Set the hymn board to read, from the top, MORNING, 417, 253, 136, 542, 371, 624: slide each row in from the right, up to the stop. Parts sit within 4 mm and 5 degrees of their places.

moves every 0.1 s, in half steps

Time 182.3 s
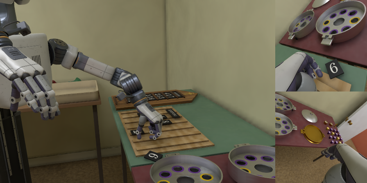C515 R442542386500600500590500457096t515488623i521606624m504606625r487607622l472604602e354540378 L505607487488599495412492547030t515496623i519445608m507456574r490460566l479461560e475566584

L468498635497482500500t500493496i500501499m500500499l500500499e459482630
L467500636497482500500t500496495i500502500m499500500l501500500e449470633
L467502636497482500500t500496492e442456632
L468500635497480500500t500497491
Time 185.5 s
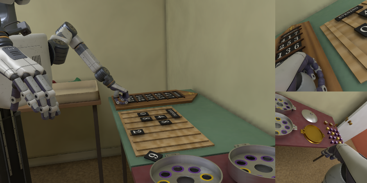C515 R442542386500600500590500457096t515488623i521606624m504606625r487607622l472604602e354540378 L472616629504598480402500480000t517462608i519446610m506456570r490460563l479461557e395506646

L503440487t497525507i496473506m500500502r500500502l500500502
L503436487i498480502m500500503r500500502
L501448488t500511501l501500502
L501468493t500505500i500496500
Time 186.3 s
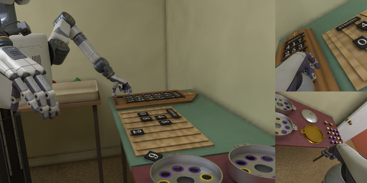C515 R442542386500600500590500457096t515488623i521606624m504606625r487607622l472604602e354540378 L472603627504598480402500480039t515490615i515416615m506456574r490460566l479461560e395493642

L501500496t500502503i499497505
L507500472502504501500t500502504
L514502443502508501500i500498503
L524504405504514501500t500501502
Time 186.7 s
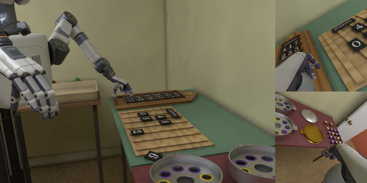C515 R442542386500600500590500457096t515488623i521606624m504606625r487607622l472604602e354540378 L474603620503598480401500484042t515492619i515413620m506456574r490460566l479461560e398493642

L532504375506518502500
L534504359505520504500e609504494
L534504356505520504500
L534504356505520504500
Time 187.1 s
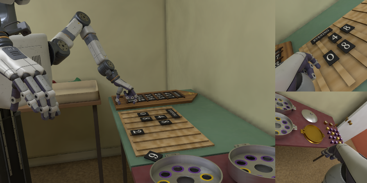C515 R442542386500600500590500457096t515488623i521606624m504606625r487607622l472604602e354540378 L481604592498599484400498497043t515493619i515413620m506456574r490460566l479461560e417494641

L536502358506520502500
L536502360506520502500
L536502358504520501500
L534502356504520501500
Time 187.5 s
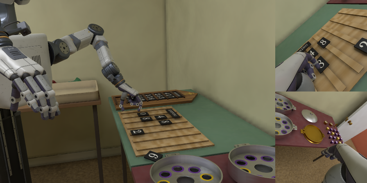C515 R442542386500600500590500457096t515488623i521606624m504606625r487607622l472604602e354540378 L487605564494599489401496510043t515493619i515413620m506456574r490460566l479461560e436512641

L536502358504520501500
L536502358506520502500e577704438
L536504358507520501500
L535504355506522499500
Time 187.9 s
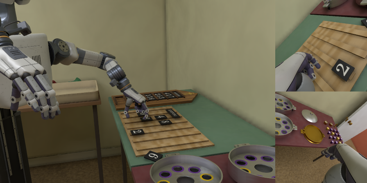C515 R442542386500600500590500457096t515488623i521606624m504606625r487607622l472604602e354540378 L494605537492599494403494524043t515493619i515413620m506456574r490460566l479461560e451550630

L534504354506522499500
L534502356506520499500
L533502358507520501500
L533504358506520499500e558536358
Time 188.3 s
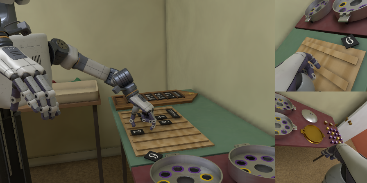C515 R442542386500600500590500457096t515488623i521606624m504606625r487607622l472604602e354540378 L501606508491600500408491537043t515493619i515413620m506456574r490460566l479461560e465570603

L533504358506520499500e550518361
L532506362506520499500
L529512370504518498500
L524530392503514500500
